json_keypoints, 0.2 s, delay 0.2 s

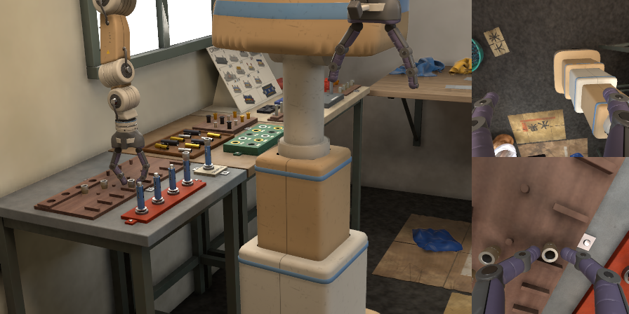R 75 -509 24, 0 0 -100, -43 90 0, 24, tips 0 -21 146, 0 20 147. L 294 285 415, 0 0 -100, 0 -100 0, 126, tips 0 75 146, 0 -74 147. Base. Camera 1383 713 641, -79 -53 -30, -54 84 -3
{"right": {"points": [75.4, -509.0, 143.6, 84.6, -528.7, 23.5, 65.7, -488.8, 23.6], "thumb": [0.0, -20.6, 146.3], "index": [0.0, 20.2, 146.7]}, "left": {"points": [293.9, 284.5, 534.8, 293.8, 211.5, 414.8, 293.7, 357.6, 414.8], "thumb": [0.0, 74.6, 146.0], "index": [0.0, -74.0, 146.6]}, "base": [0.0, 0.0, 0.000]}

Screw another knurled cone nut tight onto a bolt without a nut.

{"right": {"points": [75.6, -509.2, 143.6, 80.1, -519.1, 23.6, 70.6, -498.9, 23.6], "thumb": [0.0, -13.6, 146.3], "index": [0.0, 12.8, 146.7]}, "left": {"points": [293.8, 284.5, 534.8, 293.8, 211.4, 414.9, 293.7, 357.5, 414.7]}}
